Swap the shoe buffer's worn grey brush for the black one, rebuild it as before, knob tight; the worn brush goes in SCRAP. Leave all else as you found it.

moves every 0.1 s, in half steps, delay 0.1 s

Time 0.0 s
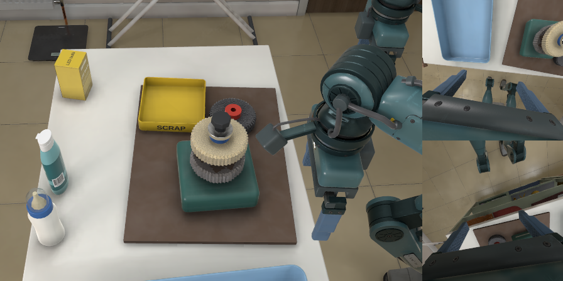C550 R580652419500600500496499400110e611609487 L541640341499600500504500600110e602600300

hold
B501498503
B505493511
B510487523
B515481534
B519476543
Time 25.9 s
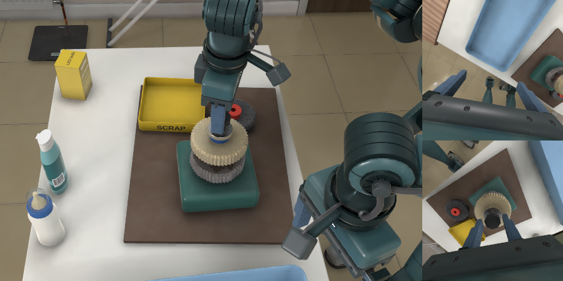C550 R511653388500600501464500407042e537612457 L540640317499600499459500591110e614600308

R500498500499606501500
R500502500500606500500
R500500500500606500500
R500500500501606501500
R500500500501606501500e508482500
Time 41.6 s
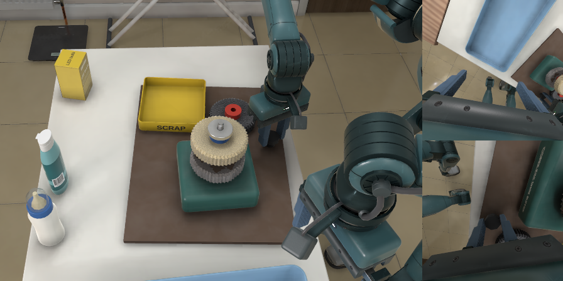C550 R540693412500600500411500454032e536621484 L540640317499600499459500591110e614600308

R500510500
R500510500
R500500500
hold
hold
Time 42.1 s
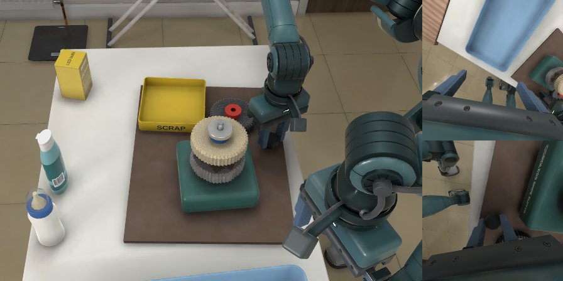C550 R540694412500600500411500454032e536622484 L541640317499600499460500591110e614600308

hold
hold
hold
R500500500500500500514
hold
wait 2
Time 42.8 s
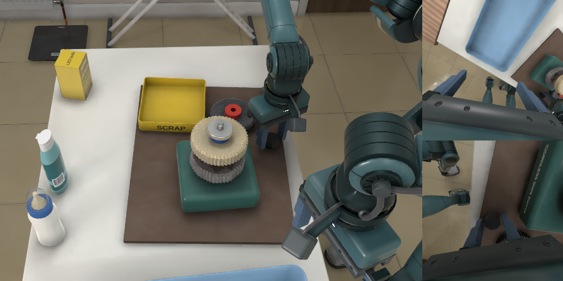C550 R540694412500600500411500454045e536622484 L540640317499600499459500591110e614600308

R500498500
R500480500
R501458499496504499513
R499438496490516496500
R496430493484526493500
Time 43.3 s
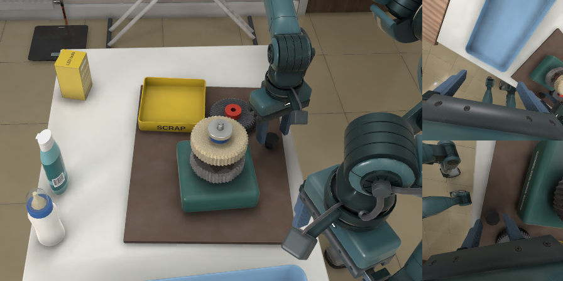C550 R540688412501600498410500456051e537620485 L540640317499600499459500591110e614600308

R488426486481532493500
R484428482480532495500
R477430478480532495500e513480518
R470432474479532496500
R464436468480532498500
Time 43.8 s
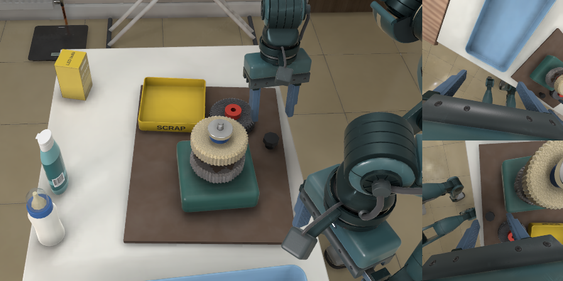C550 R536669407503598480401500484059e540616492 L540640317499600499459500591110e614600308

R458442465479532499500
R454448461477532500500
R450452460479534502500
R445456459480532503500
R443462459479532505500
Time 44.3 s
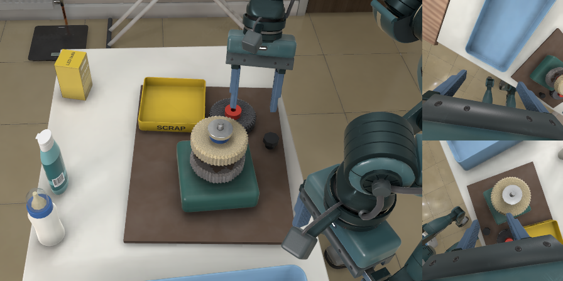C550 R524654397495592462401500514059e541613492 L540640317499600499459500591110e614600308

R441470457480532506500e498488482
R443476459482530507500e498486479
R460492470487520504500
R477510483
R490516493499502501500
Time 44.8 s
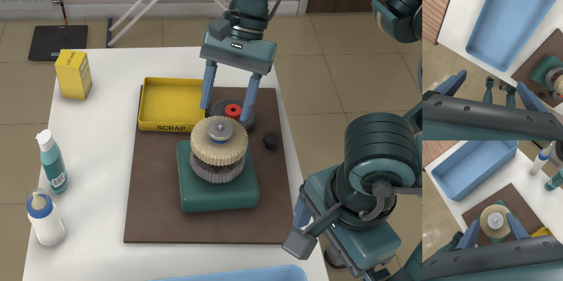C550 R511649388481585451407500537059e540611487 L541640317499600499459500591110e614600308

R497512497
hold
hold
hold
R501516501
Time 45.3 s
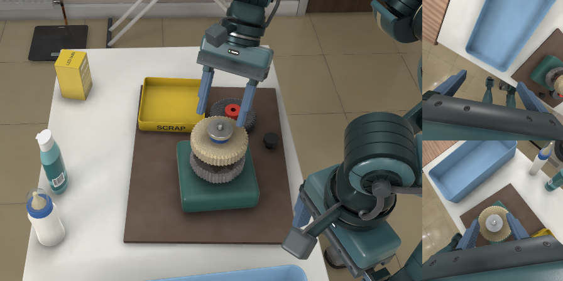C550 R510651387480585451407500537059e540612486 L540640317499600499459500591110e614600308

R503532503
R501534501
R500524500
R501516501
R501510501
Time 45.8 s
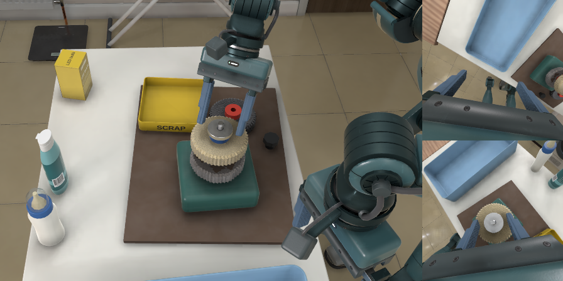C550 R511657387480585451407500537059e539614487 L540640317499600499459500591110e614600308

R500504500
hold
R500500500500500500480
R500500500
hold
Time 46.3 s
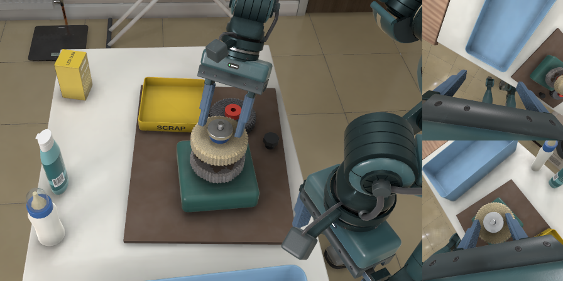C550 R511658387480585451407500537051e539615487 L540640317499600499459500591110e614600308

hold
hold
hold
R500480500
R499460501
R490452507500498500500
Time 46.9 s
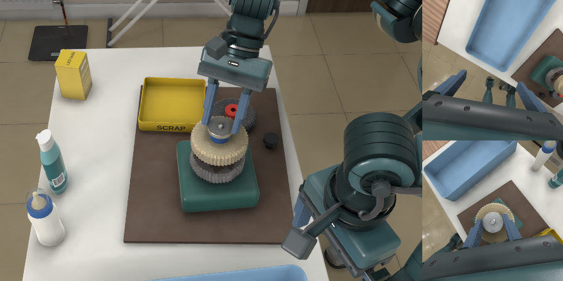C550 R511656387480585451407500537043e539614487 L540640317499600499459500591110e614600308

R479460516499494499500
R455486535500490500500
R436512549500486500500
R427534555500484500500
R430548555500484500500e498534520
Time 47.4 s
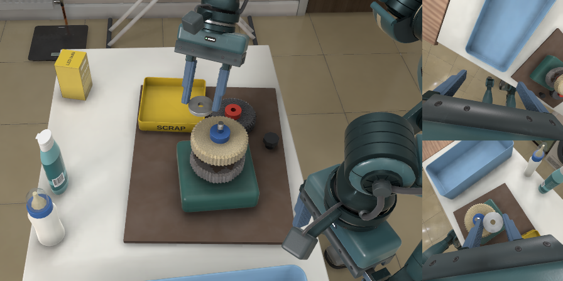C550 R500651395485585449404500529043e540616490 L540640317499600499459500591110e614600308

R437562551500484500500e495536511
R446574545500482500500e494540509
R457586536500482500500
R465594528499484501500
R476600519499484501500
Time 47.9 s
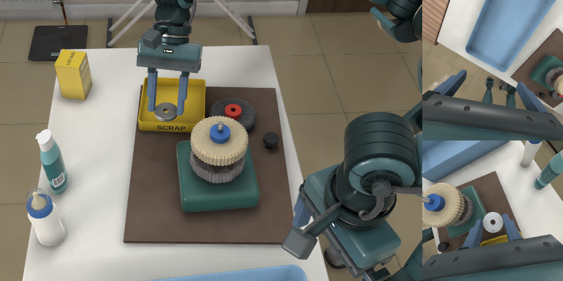C550 R485670407493585447401501513043e538626493 L540640317499600499459500591110e614600308

R488600513501484501500
R494586506501486501500
R499570501500492500500
R500548500
R501532501
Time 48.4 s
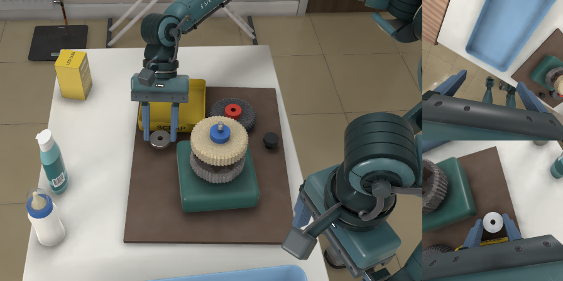C550 R482693409499585447400500503043e536638491 L540640317499600499459500591110e614600308

R500518500
R500510500
hold
R501504501501500499514
hold
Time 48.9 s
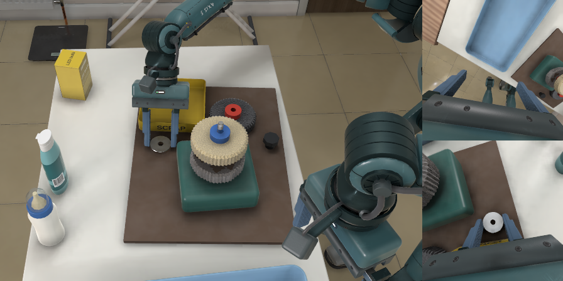C550 R482696409498585447400500503043e536640491 L541640317499600499459500591110e614600308

hold
hold
R501502499
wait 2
R501482499500500500500
R501458499500502500493
